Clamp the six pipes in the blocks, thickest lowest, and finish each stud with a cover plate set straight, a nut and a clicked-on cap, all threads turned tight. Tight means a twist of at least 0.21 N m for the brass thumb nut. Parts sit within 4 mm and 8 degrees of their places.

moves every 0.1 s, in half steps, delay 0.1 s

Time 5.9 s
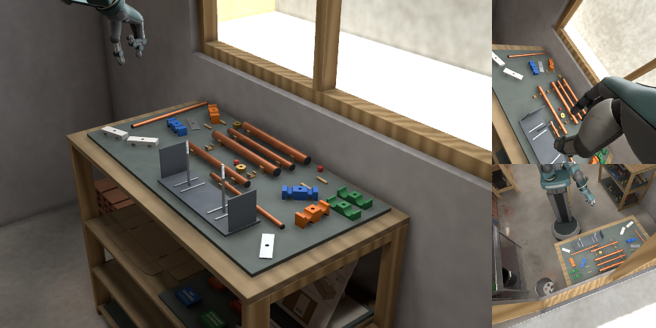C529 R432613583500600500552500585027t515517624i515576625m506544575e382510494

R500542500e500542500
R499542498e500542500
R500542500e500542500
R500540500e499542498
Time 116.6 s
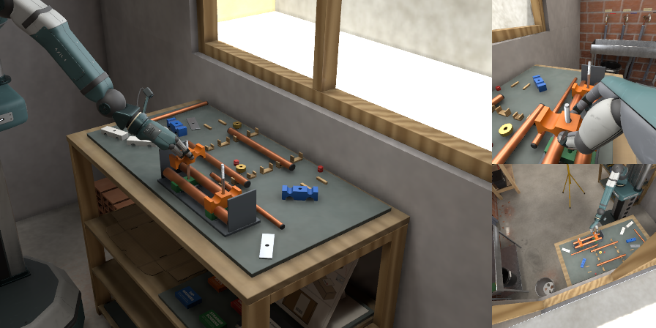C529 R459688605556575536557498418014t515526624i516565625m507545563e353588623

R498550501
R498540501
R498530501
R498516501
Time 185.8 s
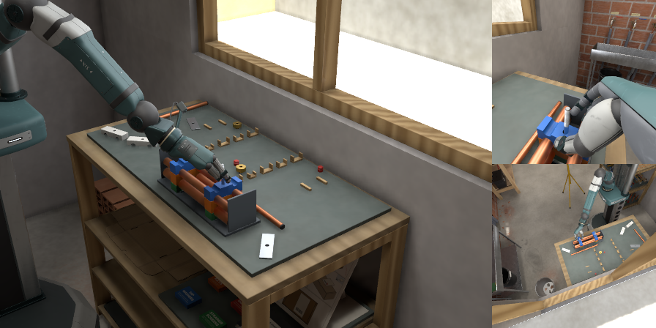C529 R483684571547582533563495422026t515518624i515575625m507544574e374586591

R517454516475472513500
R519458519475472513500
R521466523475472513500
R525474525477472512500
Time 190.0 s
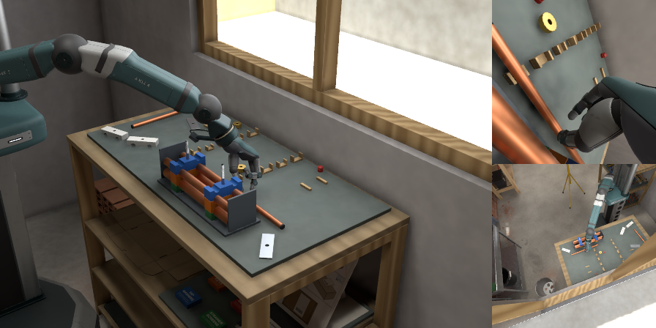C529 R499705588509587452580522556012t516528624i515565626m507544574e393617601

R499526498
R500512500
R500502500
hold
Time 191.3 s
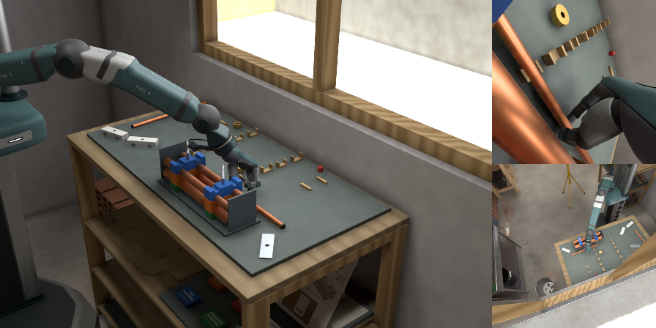C529 R499711588509587452580522556005t515530625i516558626m507544574e393620601

Rt502513497i502490496m500500497
Rt501509498i501493498
Rt501506498i501495498m500500497
Rm500500497
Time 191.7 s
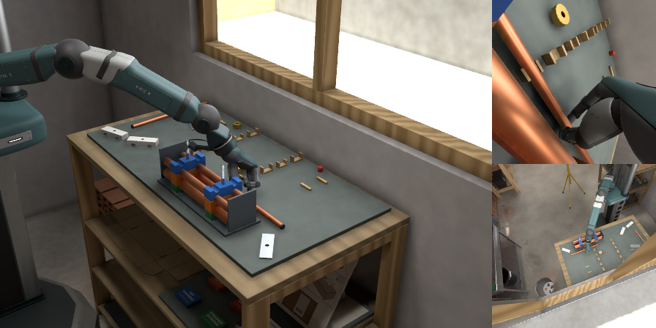C529 R499711587509587452580523556004t515532625i516557626m507544571e393620601

R500494500m500500497
R500484500m500500497
R500464500
R498442501
R492424502t500505499
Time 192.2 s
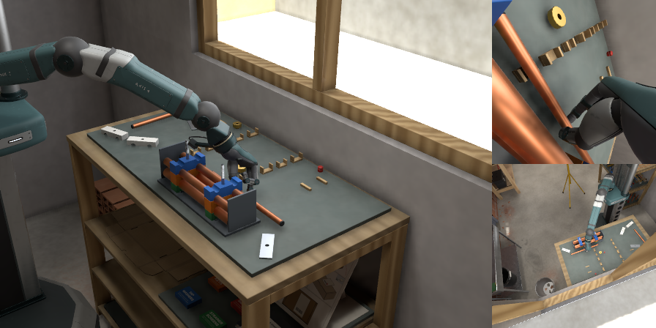C529 R499708587509587452580523556004t516532624i516557626m507544568e393618601

R480414504t500506499i501493498
R465410507501502497500t500507499i501492498m500500499
R447416512502502495500t500509498m500500498
R436424516t500510497i501491497m500500497
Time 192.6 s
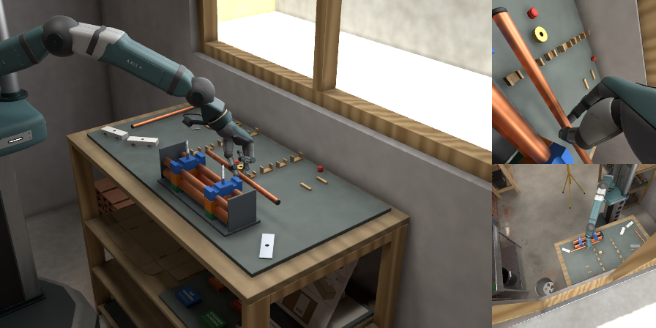C529 R495690588509587452580521555004t516532625i516557626m507544567e387603602

R431430516501500497500i502490497m500500497
R439442512501500497500
R451454510501500497500i502490496m500501498
R469472505
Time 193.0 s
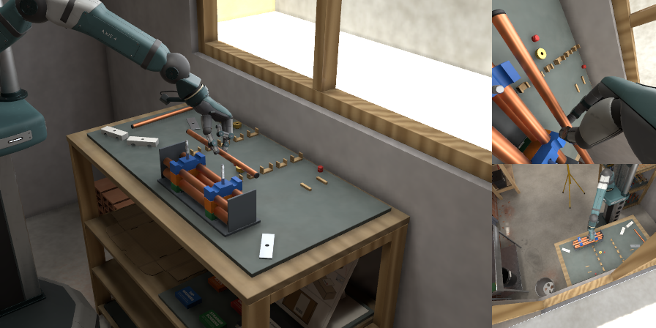C529 R482676592513587453581518555003t515533624i516557626m507544564e375584603

hold
hold
hold
hold
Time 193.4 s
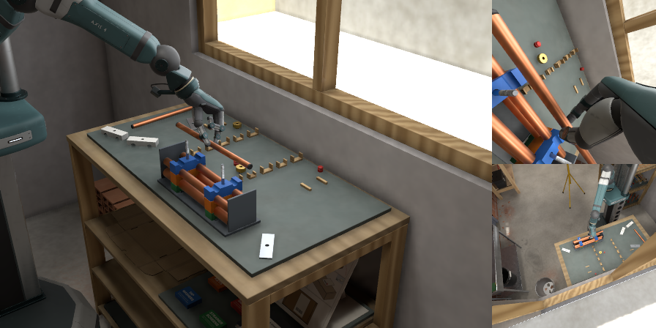C529 R478672593513587453581518555003t515532624i516557626m507545563e371580604

R500516500501502497500
R502534499503504496500
R503548501504506495500
R503550501504506495500t502510497
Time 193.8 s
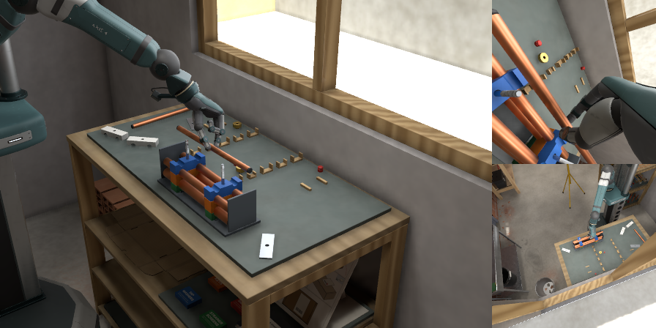C529 R478676593513588454582516554003t515532624i516557626m507545563e372581604

R500550500
R500548500
R500538500
R498522501
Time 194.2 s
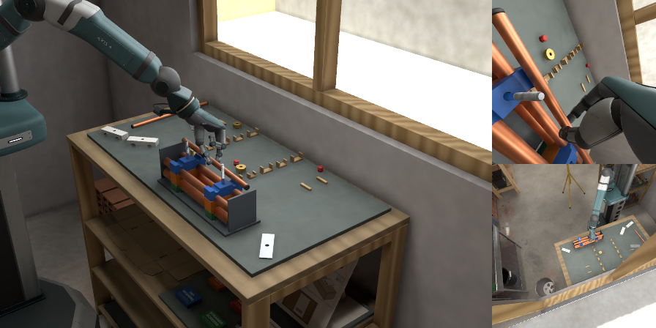C529 R478687593514588455584514552003t516533624i516557626m507545563e376585603

R498510501
hold
hold
hold
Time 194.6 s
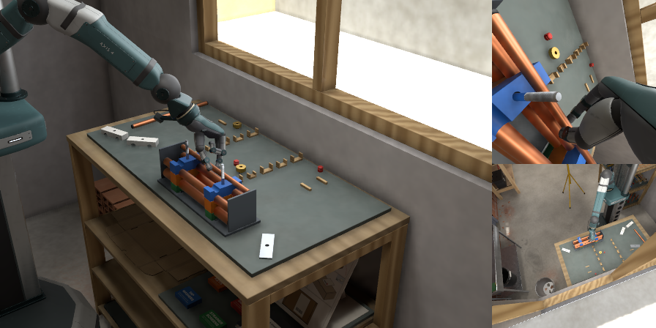C529 R478690593514588455584513553003t516532624i516557625m507545563e377587603

Rt501509498i501492498
Rt500504499i500497499
Rt500499500i500501500
Rt500497500i500503500
Rt501495500i500504500
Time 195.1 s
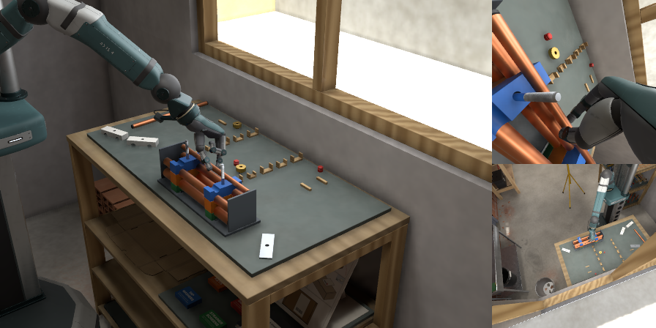C529 R478690593514588455584513553005t515532624i516558626m507545563e377587603

Rt500493500i499509500m500498503
Rt500496500i499507500m500499503
Rt499499500m500499508
Rm500501505
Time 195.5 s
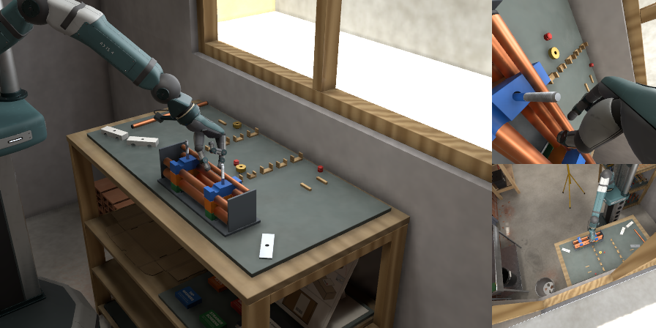C529 R478690593514588455584513553014t515526625i516565626m507544565e377587603

Rt500501500m500500504
Rm499500502
R494484514500498500500m499500502
R488464533500494500500m500500502
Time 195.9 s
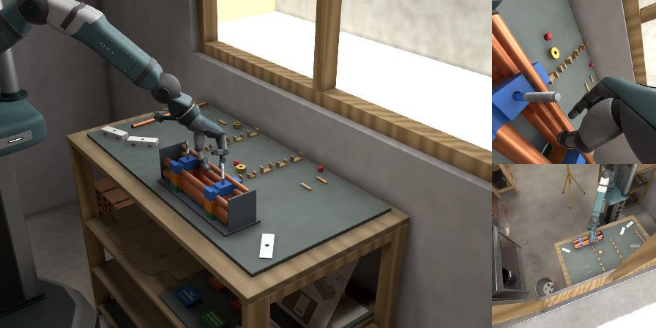C529 R478690593514588455584513553014t515526624i515567626m507544570e377587603

R480446556499490498500m500500502
R475438572499486498500m500500502
R470446586499484498500m500500502
R465462597499482498500
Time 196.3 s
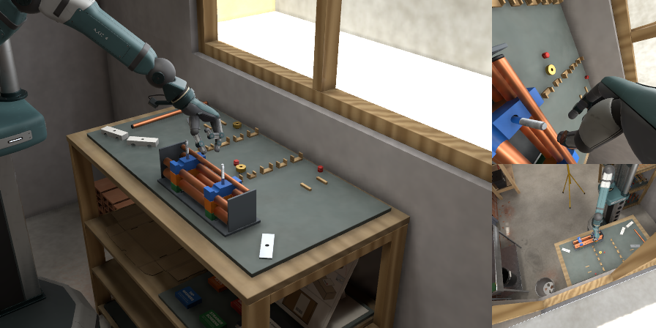C529 R475680603518588456580513558014t515526624i515567626m506544573e371579607

R464488603498478496500
R463508605499476494500
R463520605498476492500
R463526605498476492500
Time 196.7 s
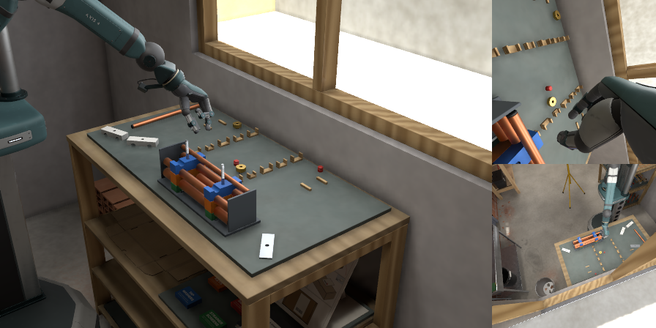C529 R468676624527586458571511570014t515526624i515567626m506544574e364574615

R463526605498476492500
R461526606498476492500
R461526606500476491500
R461528606500476491500
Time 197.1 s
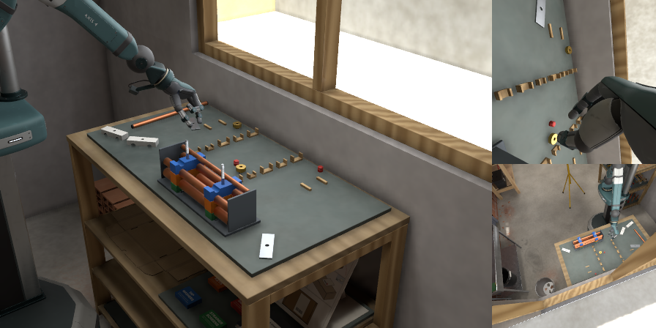C529 R461681646540584462558509581014t515527624i515567626m506544574e363574622

R463528605501476493500
R463526605501476493500
R461526606500476491500
R460526605500476491500
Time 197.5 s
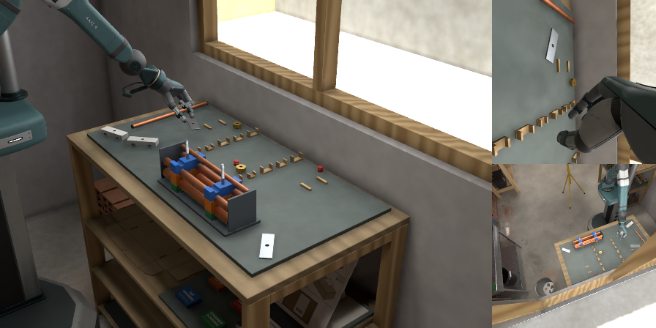C529 R454687668551581470544506590014t515527624i515567626m506544574e362576631

R460526605500476491500
R460526605501476493500
R462526604503478492500
R462526604502478490500
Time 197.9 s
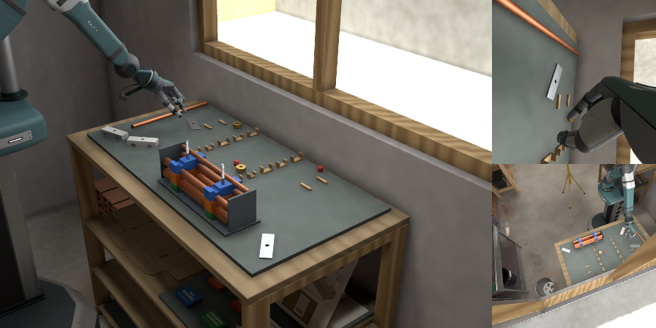C529 R446692690560577480527504596014t515527624i515567626m506544574e362581641

R460528605502478490500
R460528605503478492500
R462526604503478492500
R461524602503480492500
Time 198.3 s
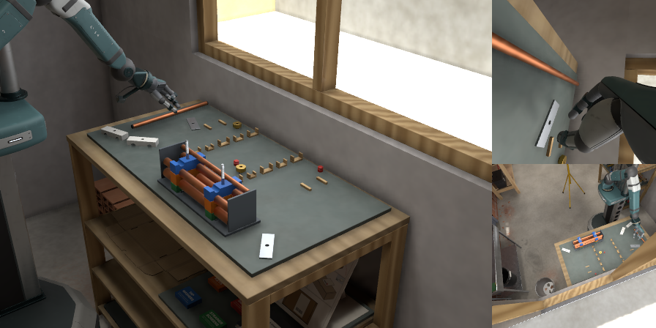C529 R439698711567573491512502599014t515527624i515567626m506544574e362587652

R467522587503482492500
R474516566502486495500
R482510539
R490504516502498499500
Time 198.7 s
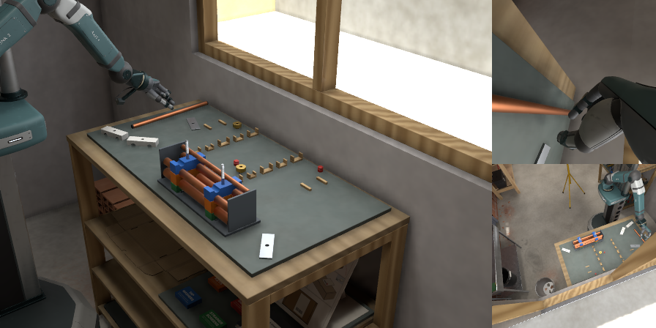C529 R434702730572570500499501600014t515527624i515567626m506544574e360595660

hold
hold
hold
hold
R499522498t500497500i500503500
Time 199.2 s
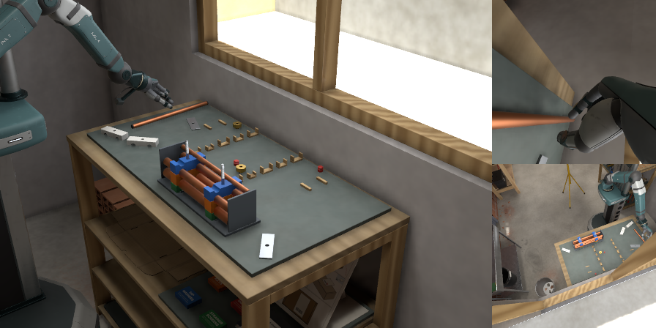C529 R432703732572569501498500600014t515527624i515567626m506544574e360595661

R499542498
R502544499499502503500
R503530501500504509500
R503512501500510518500
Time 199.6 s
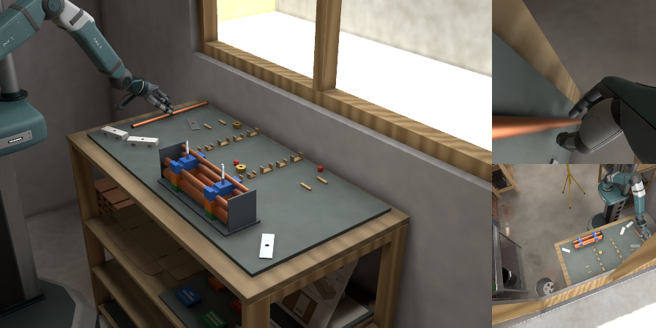C529 R433710732571570501499500600018t515524625i516569626m506544574e362600663

R503500501502516526500
R504496503502520530500
R505496502502522530500
R505496502504524529500
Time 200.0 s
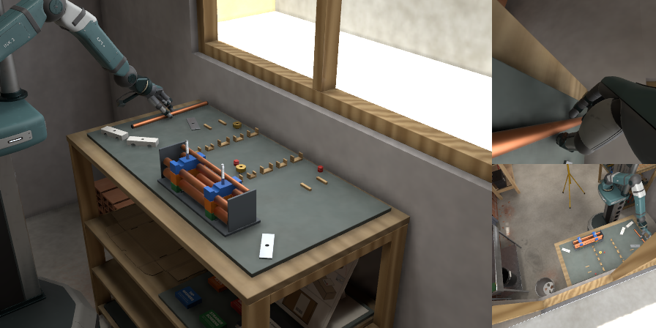C529 R433711732559581495509500600018t515524625i516570626m506544574e362601663

R504496500506526529500
R504498500508526528500
R504498500509528525500
R504498500509528525500i499500499
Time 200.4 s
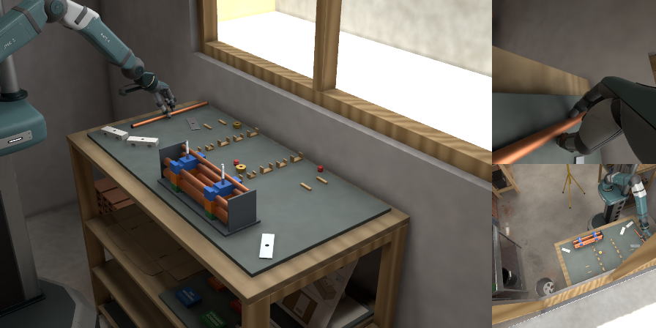C529 R433711732539592489528500596019t515523625i516570626m506544574e363601662

R506498499510530524500
R506500499511530521500t503501500
R505500497511530521500
R506498495513530520500t506502500
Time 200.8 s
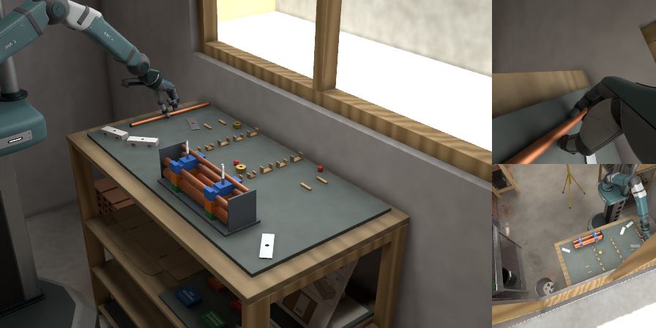C529 R433711732520597490547499588020t511522624i515571625m506544574e365602662

R508500494514532518500t508503500
R508500494514532518500t509503500
R506500495516532517500
R507502492517532516500t508504500i499500500
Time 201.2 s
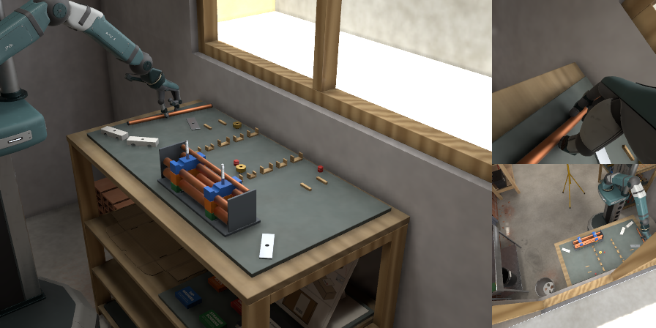C529 R433711732505600496566500575021t510521624i516571625m506544574e366603662

R507502492516532514500t504507499i500496500m500500499
R505502493514526513500t503511498i501492499m500500497
R504502495509518509500
R504502495501504502500t505510498m500500497
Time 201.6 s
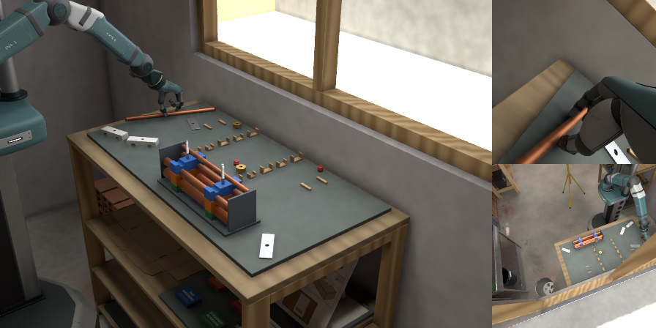C529 R433711732495600508580499560020t511522624i516571625m506544573e366603661

R503502496495490494500t506508499i499494499m500500497
R501504497489480488500t506506500i499495499m500500497
R500502500487472484500t505504500i499496499m500500497
R498502501486470482500t504503500i499497499m500500497
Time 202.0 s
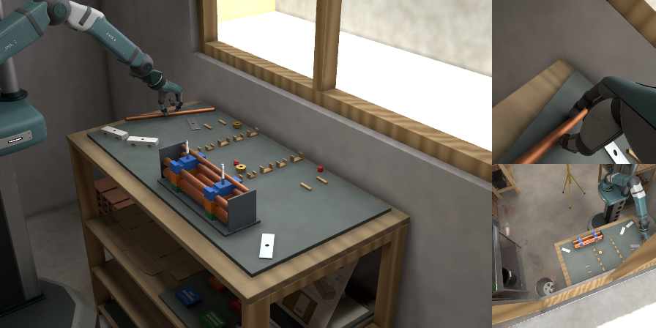C529 R434711732497600505577499563017t511525624i516570625m506544569e366602661

R498502501486470482500t503501500
R498502501485470481500i500499500m500500501
R496502502484468482500t502501500
R496502500484470483500i500501500m500500503
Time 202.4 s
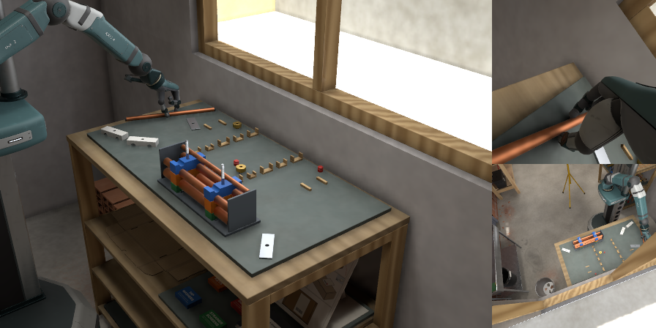C529 R434711732510599496562497579015t514526624i515568625m506544567e365602661

R496500500486470482500t501499500m500500503
R496500500489470479500m500500503
R496500500491472478500t500497501i499501501m500500505
R494500501492472477500i500501501m500499503
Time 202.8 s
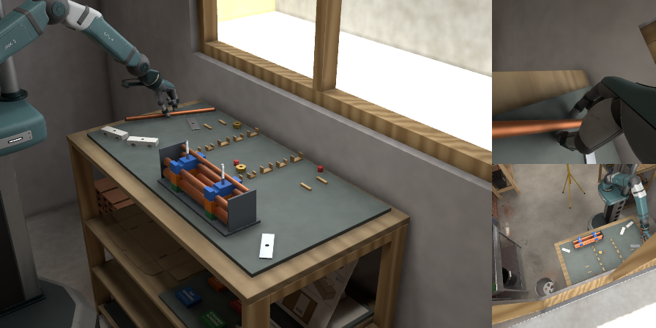C529 R433711731525596489542499591016t515526624i515569625m506544570e364602662

R494502501493474474500t500498500m500500502
R495502498495474473500m500500501
R495502498495476473500
R495502498492476472500
